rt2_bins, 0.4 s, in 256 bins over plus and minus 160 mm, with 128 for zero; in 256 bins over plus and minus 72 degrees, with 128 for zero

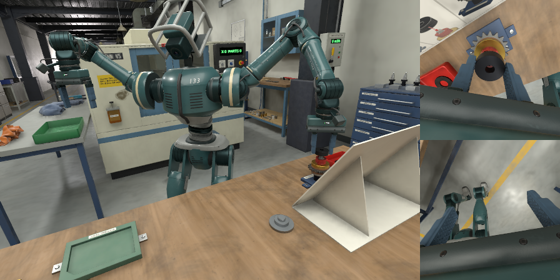R 382 -291 323, 0 0 -100, 0 -100 0, 110. L 220 552 132, -1 1 -100, -1 -100 -1, 43. Base. Camera 992 395 456, -89 -29 -36, -29 96 -6

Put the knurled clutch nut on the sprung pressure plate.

0 128 128 128 128 128 128 0 128 128 121 128 128 128 185 128 128 128
